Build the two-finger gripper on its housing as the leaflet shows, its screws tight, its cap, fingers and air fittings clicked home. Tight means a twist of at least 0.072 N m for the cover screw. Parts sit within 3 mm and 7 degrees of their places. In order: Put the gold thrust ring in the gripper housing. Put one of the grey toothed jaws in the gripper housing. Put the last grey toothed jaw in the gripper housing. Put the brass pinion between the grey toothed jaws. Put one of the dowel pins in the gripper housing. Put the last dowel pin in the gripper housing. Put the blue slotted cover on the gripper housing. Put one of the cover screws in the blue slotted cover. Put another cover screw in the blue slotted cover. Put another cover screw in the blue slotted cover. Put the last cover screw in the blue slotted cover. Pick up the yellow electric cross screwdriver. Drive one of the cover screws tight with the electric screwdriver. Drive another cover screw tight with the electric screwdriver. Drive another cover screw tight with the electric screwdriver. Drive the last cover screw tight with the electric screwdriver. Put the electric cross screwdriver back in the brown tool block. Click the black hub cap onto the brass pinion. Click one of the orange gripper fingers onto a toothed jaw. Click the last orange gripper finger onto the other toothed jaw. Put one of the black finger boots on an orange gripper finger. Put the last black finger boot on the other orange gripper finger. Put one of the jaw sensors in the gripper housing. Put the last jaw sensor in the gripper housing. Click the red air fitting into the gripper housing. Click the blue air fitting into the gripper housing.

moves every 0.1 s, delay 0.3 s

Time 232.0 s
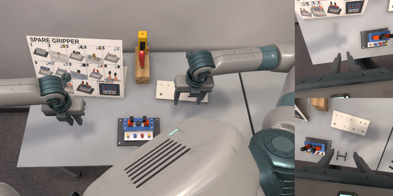C564 R542714350500600500600500503080e626646353 L432715327500600500600500502023e363611293

hold
hold
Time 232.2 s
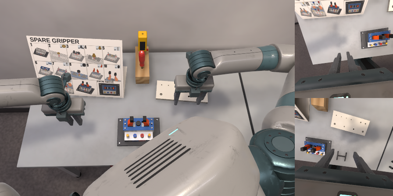C564 R542714350500600500600500503080e626646353 L432715327500600500600500502023e363611293

done
